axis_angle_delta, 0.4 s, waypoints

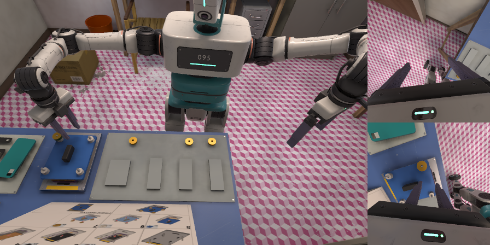R 410 -479 102, 0 0 -100, -94 33 0, 44. L 399 354 216, 0 0 -100, 58 -81 0, 128. Base. Camera 797 -23 743, -60 -4 -80, -10 99 3

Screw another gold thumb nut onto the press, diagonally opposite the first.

right position: -1.4 7.9 -0.1; rotation: 0.00 0.00 1.00 42.6
left position: 0.0 0.0 0.0; rotation: -0.11 -0.61 -0.79 0.2
base: 0.0 0.0 0.0
